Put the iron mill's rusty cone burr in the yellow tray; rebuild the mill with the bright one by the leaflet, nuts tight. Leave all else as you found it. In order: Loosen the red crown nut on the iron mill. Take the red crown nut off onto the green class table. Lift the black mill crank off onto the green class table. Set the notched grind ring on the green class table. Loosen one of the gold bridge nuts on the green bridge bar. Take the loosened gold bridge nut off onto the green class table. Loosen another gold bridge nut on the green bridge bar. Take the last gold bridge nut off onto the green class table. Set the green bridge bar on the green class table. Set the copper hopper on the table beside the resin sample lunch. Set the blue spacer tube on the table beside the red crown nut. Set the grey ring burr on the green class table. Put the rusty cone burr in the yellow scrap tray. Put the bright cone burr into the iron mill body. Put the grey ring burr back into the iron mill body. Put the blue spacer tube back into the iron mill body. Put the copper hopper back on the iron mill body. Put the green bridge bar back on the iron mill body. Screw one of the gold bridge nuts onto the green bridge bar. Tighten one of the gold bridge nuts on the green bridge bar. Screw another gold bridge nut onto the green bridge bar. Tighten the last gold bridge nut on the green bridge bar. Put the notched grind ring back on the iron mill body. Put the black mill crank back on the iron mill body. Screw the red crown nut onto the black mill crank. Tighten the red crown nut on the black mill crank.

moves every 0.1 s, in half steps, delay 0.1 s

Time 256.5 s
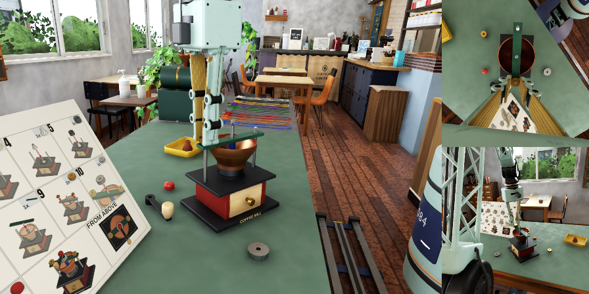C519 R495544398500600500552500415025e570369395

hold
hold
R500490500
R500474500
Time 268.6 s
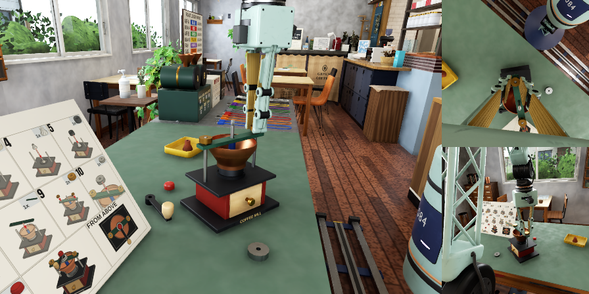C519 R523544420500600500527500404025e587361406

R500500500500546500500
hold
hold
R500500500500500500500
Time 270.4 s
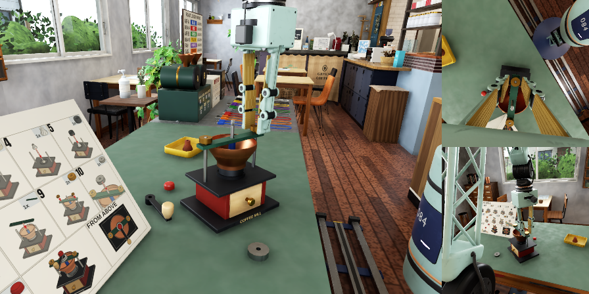C519 R523544420500600500566500425038e587361405

R500500500500418500500
R500500500500418500500
R500500500500418500500
R500500500500418500500
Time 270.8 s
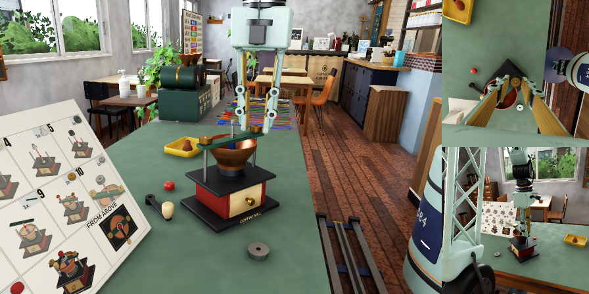C519 R523544420500600500597500478038e588361405

R500500500500420500500
R500500500500418500500
R500500500500418500500
R500500500500418500500
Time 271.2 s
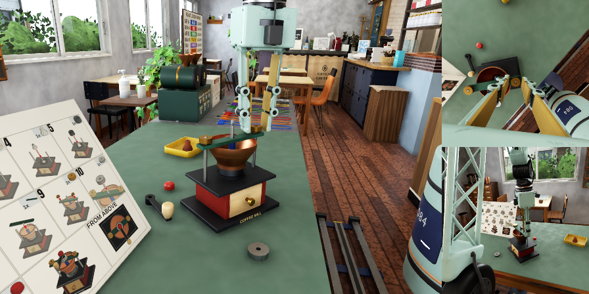C519 R523544420500600500592500539038e588361405

R500500500500418500500
R500500500500418500500
R500500500500420500500
R500500500500418500500
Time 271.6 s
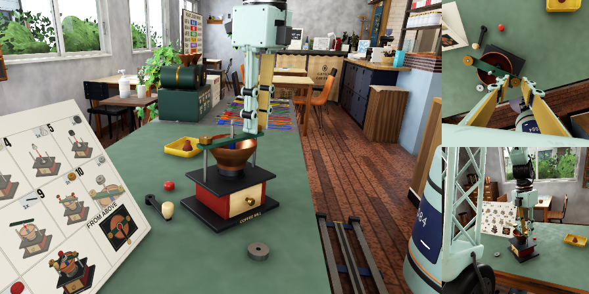C519 R523544420500600500552500585038e588361406

R500500500501418499500
R500500500501418499500
R500500500500418500500
R500500503500418500500
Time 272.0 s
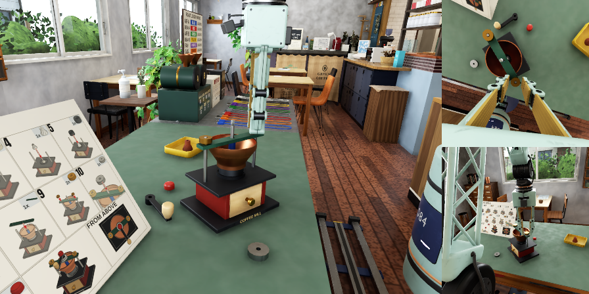C519 R523544420500600500492500600038e587361405

R500500500500418500500
R499500499500418500500
R500500500500418500500
R500500500500420500500
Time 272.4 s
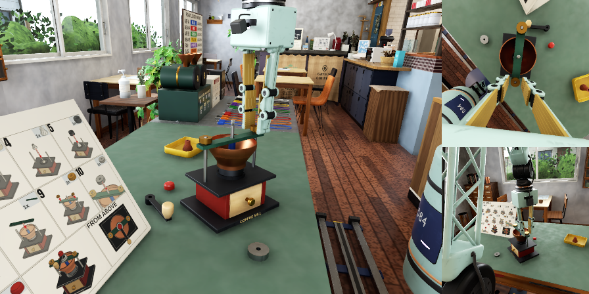C519 R523544420500600500435500576038e587361405

R500500500500420500500
R500500500500418500500
R500500500500418500500
R500500500500418500500
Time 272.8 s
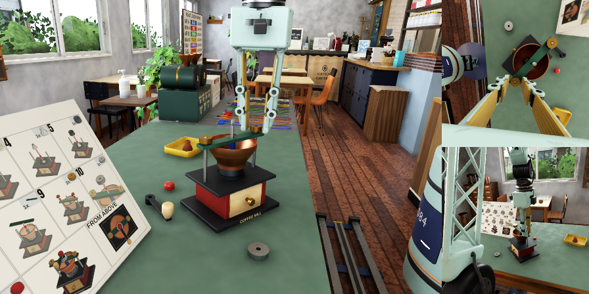C519 R523544420500600500403500524038e587361405

R500500500500418500500
R500500500500418500500
R500500500500418500500
R501500501500420500500
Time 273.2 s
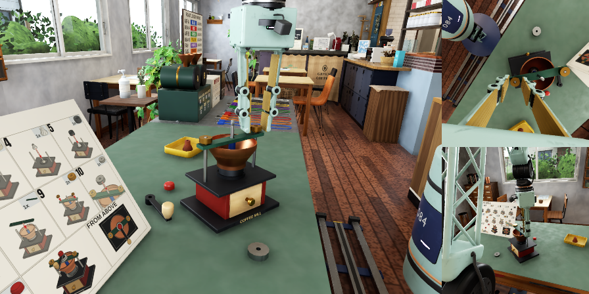C519 R523544420500600500407500463038e587361405

R501500501500446500500
R500500500
R500500500500498500500
R500500500500500500462
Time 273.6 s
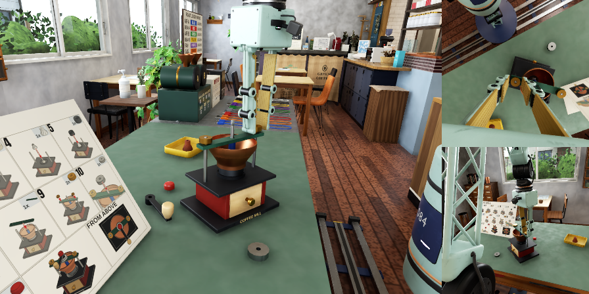C519 R523544420500600500429500430038e588361405

hold
hold
hold
hold
hold
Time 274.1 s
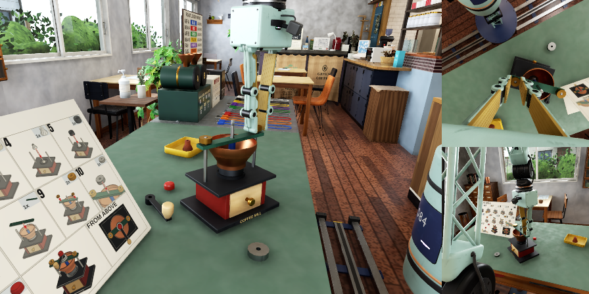C519 R523544420500600500429500430025e588361405

R500500500500504500500
R500500500500528500500
R500500500500560500500
R500500500500578500500
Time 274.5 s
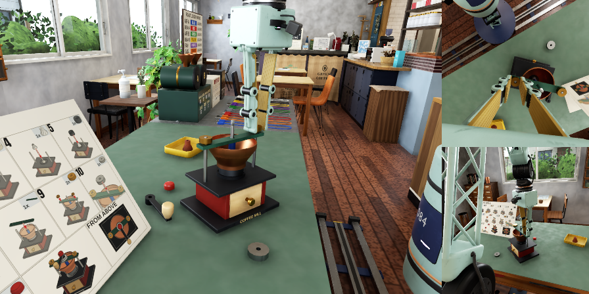C519 R523544420500600500423500436025e588361405

R500500500500584500500
R500500500500582500500
R500500500500582500500
R499500499500582500500
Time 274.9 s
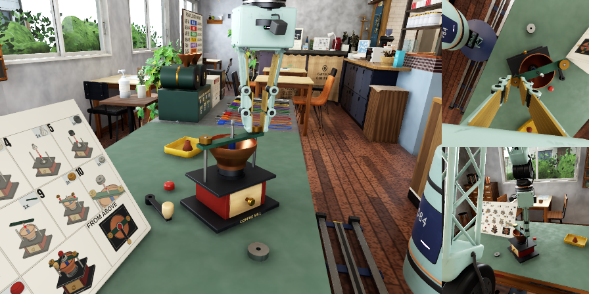C519 R523544420500600500400500492025e588361405

R499500499500582500500
R499500499500582500500
R500500500500582500500
R499500499500582500500
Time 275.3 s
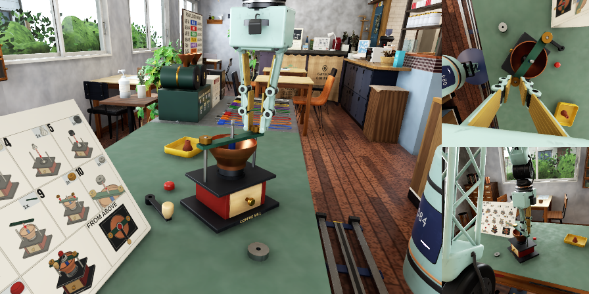C519 R523544420500600500414500551025e587361405

R499500499500582500500
R499500499500582500500
R497500500500582500500
R497500500500582500500
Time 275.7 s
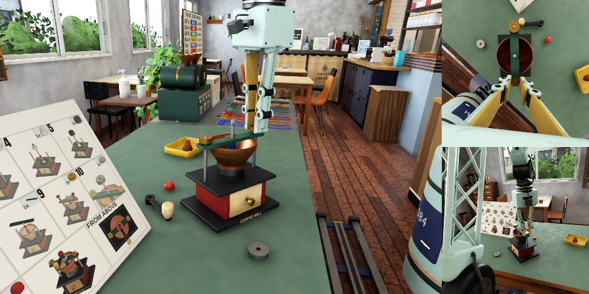C519 R523544420500600500460500592025e587361406

R497500500500582500500
R497500500500582500500
R497500500500584500500
R497500500501582501500
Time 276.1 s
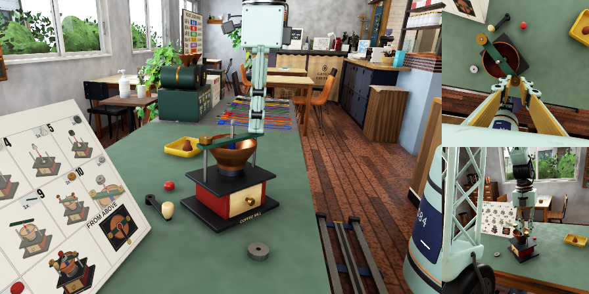C519 R523544420500600500522500598025e587361406

R497500500500582500500
R499500501500582500500
R499500501500582500500
R499500501501582501500
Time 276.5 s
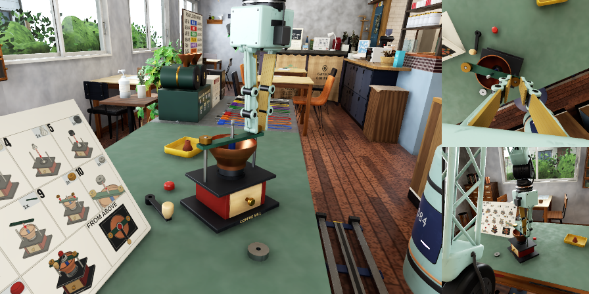C519 R523544420500600500575500566025e587361406

R499500501501582501500
R499500501500582500500
R499500501500582500500
R499500501500582500500
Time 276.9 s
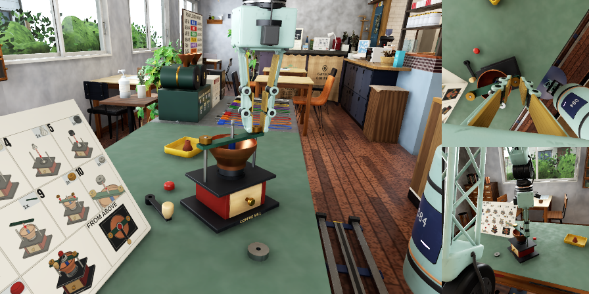C519 R523544420500600500600500510025e587361406

R499500501500582500500
R499500501500582500500
R499500501500580500500
R499500501500582500500
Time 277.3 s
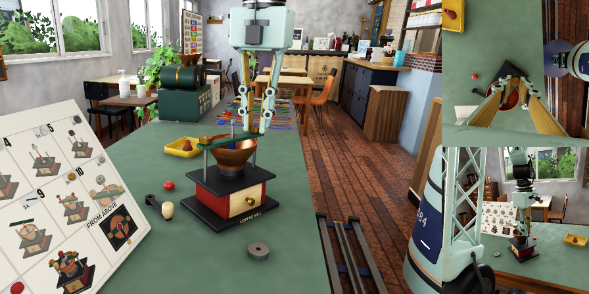C519 R523544420500600500586500450025e587361406

R500500500500582500500
R500500500500582500500
R500500500500582500500
R500500500500582500500
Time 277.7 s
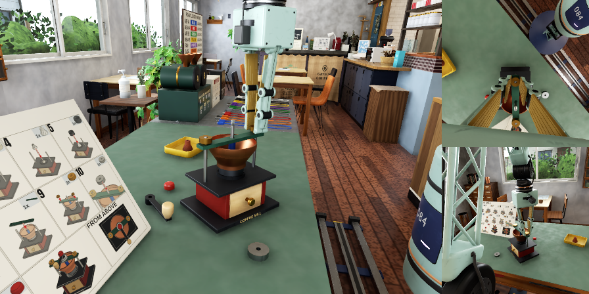C519 R523544420500600500541500409025e587361406

R500500500500560500500
R500500500500526500500
hold
hold
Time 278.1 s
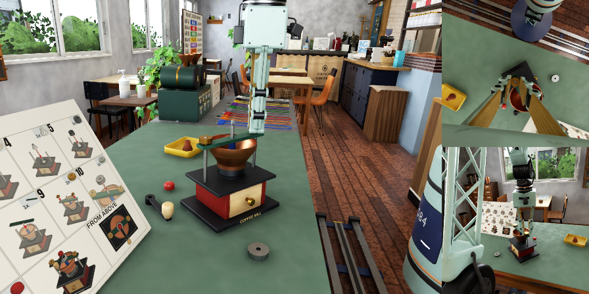C519 R523544420500600500499500400025e587361406

R500500500500500500513
hold
hold
hold
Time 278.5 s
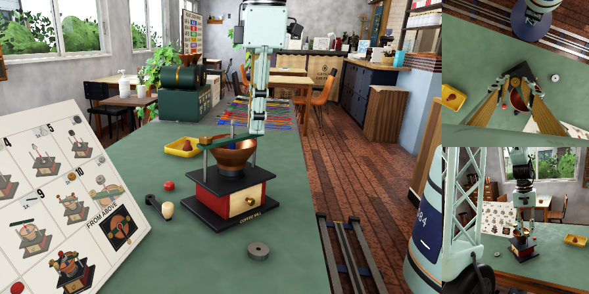C519 R523544420500600500499500400038e587361406

R500500500500492500500
R500500500500462500500
R500500500500432500500
R500500500500420500500
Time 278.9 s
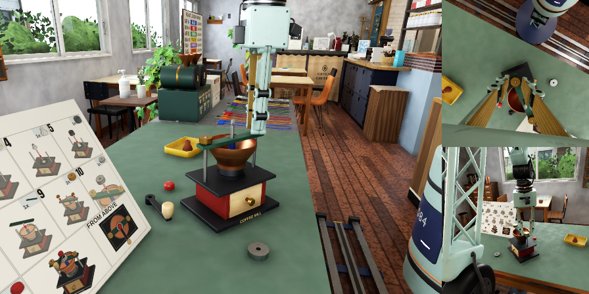C519 R523544420500600500518500402038e587361406

R500500500500418500500
R500500500500418500500
R500500500500418500500
R500500500500418500500
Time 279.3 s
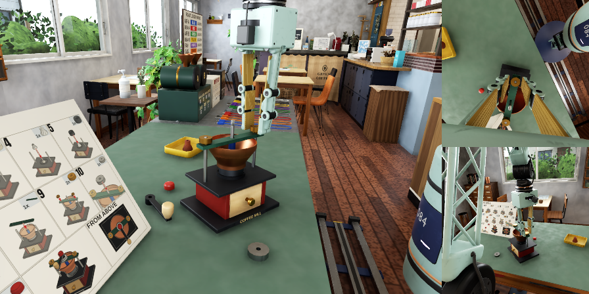C519 R523544420500600500572500431038e587361406

R500500500500418500500
R500500500500418500500
R500500500500418500500
R500500500500418500500
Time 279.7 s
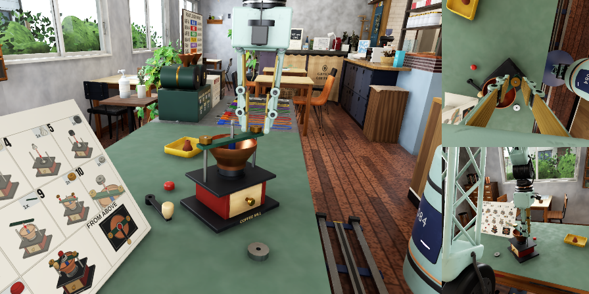C519 R523544420500600500599500486038e587361406

R500500500500418500500
R500500500500418500500
R500500500500418500500
R500500500500418500500
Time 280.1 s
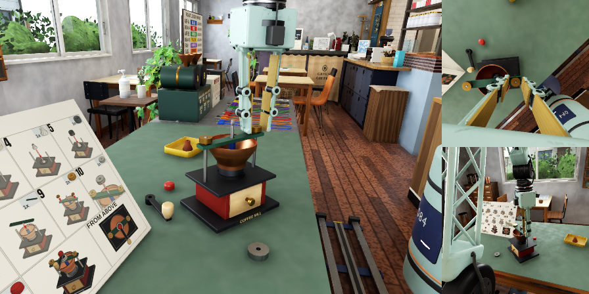C519 R523544420500600500588500547038e587361406

R500500500500418500500
R500500500500418500500
R500500500500418500500
R500500500500418500500
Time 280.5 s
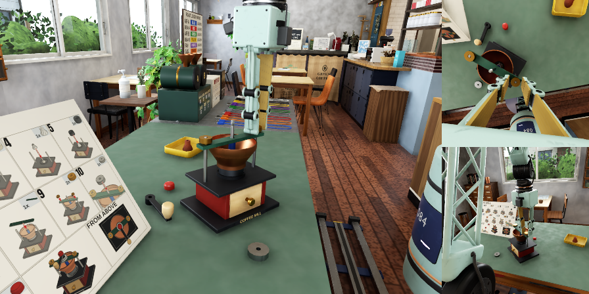C519 R523544420500600500544500590038e587361406

R500500500500418500500
R500500500500418500500
R500500500500420500500
R500500500500420500500
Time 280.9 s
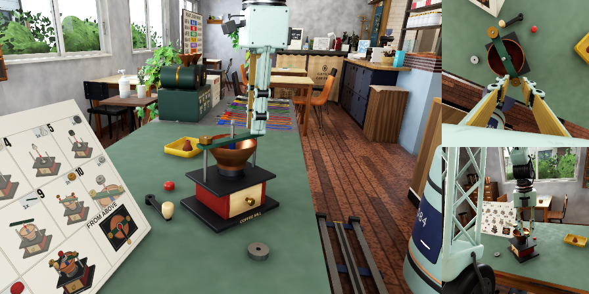C519 R523544420500600500483500599038e587361406

R500500500500418500500
R500500500500418500500
R500500500500418500500
R499500501500418500500
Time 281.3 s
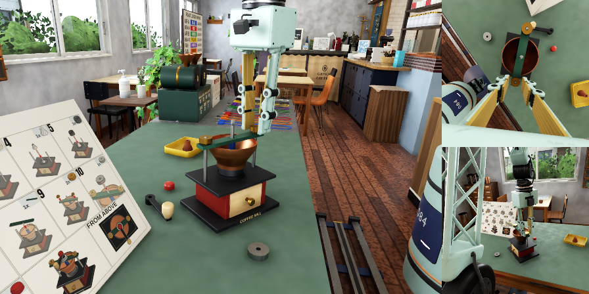C519 R523544420500600500429500570038e587362406

R499500501500418500500
R500500500500418500500
R501500499500418500500
R500500500500418500500
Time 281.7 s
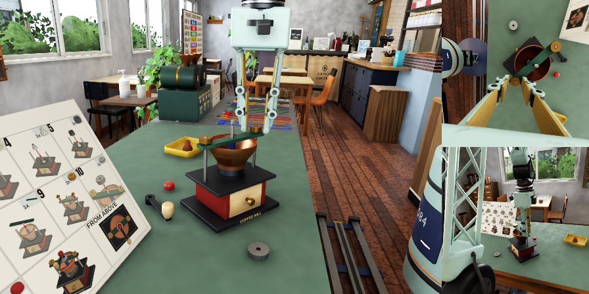C519 R523544420501600500401501515038e587362406

R500500500500418500500
R500500500499418501500
R500500500499418501500
R501500501500424500500
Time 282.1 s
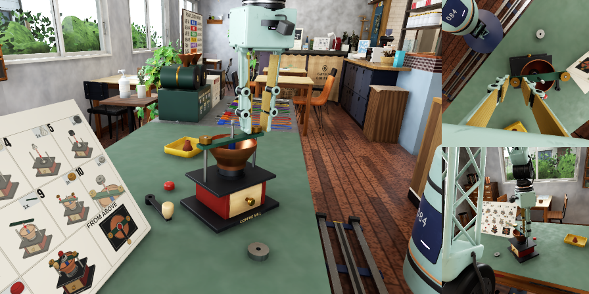C519 R523544420500600500411500454038e587362406

R500500500500450500500
R500500500500482500500
hold
R500500500500500500462
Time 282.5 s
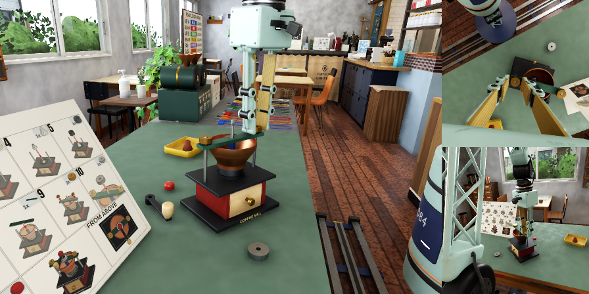C519 R523544420500600500429500430038e587361406

hold
hold
hold
hold
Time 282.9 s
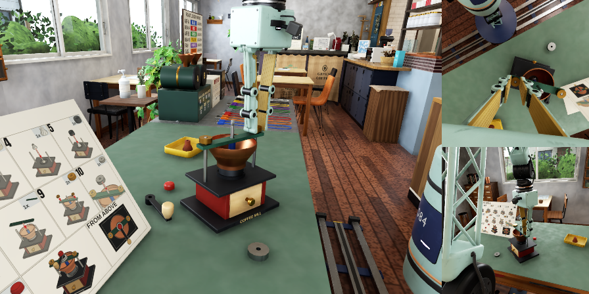C519 R523544420500600500429500430025e587361406

hold
R500500500500504500500
R500500500500532500500
R500500500500564500500
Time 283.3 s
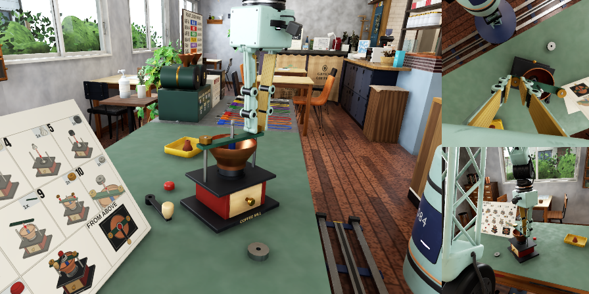C519 R523544420500600500426500432025e587361406

R500500500500580500500
R500500500500582500500
R499500499500582500500
R499500499500582500500
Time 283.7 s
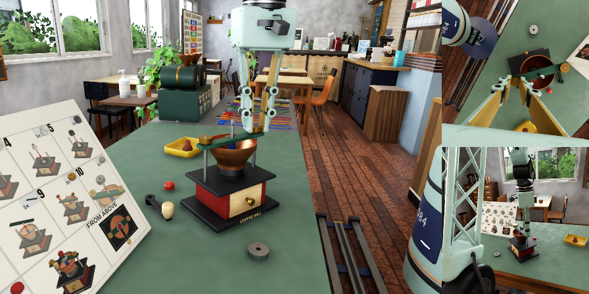C519 R523544420500600500401500485025e587361406

R499500499500582500500
R499500499500582500500
R499500499500582500500
R499500499500582500500
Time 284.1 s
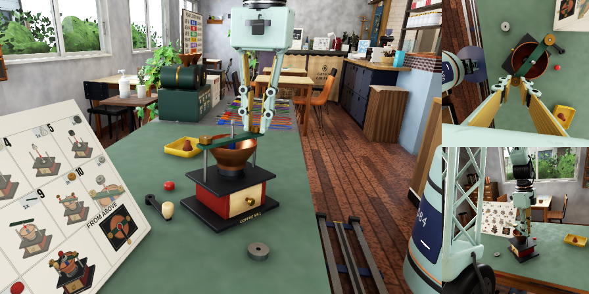C519 R523544420500600500411500546025e587361406

R499500499500582500500
R497500500500582500500
R497500500500582500500
R497500500500582500500
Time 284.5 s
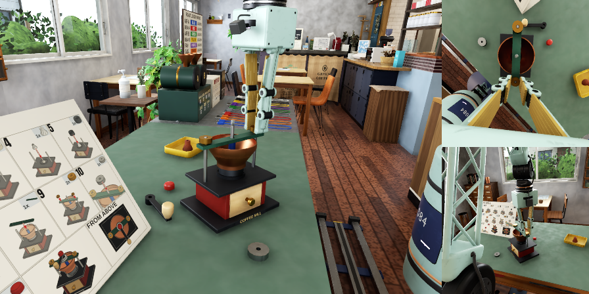C519 R523544420500600500455500589025e587361406

R497500500500582500500
R497500500500582500500
R497500500500582500500
R497500500500582500500
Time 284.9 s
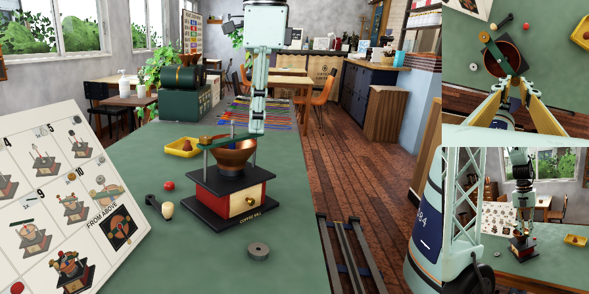C519 R523544420500600500516500599025e587361405

R497500500500582500500
R499500501500582500500
R499500501500582500500
R499500501500582500500
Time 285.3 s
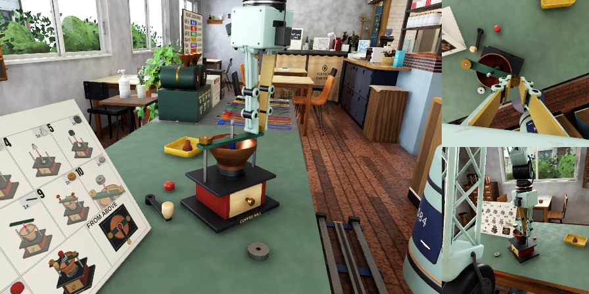C519 R523544420500600500570500571025e587361405

R499500501500582500500
R499500501500582500500
R499500501500582500500
R499500501500582500500
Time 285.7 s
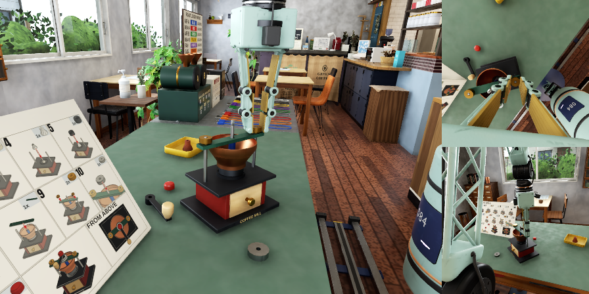C519 R523544420500600500599500516025e587362406

R499500501500582500500
R499500501500582500500
R499500501500582500500
R499500501500582500500
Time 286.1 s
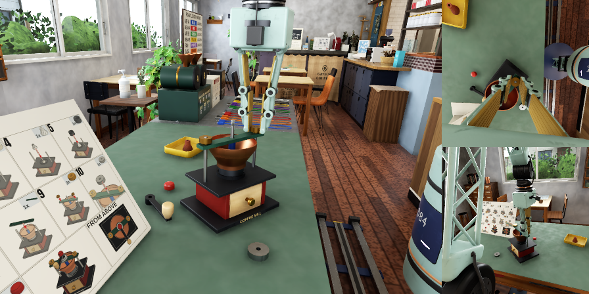C519 R523544420500600500590500456025e587362406

R499500501500582500500
R500500500500582500500
R500500500500582500500
R500500500500582500500
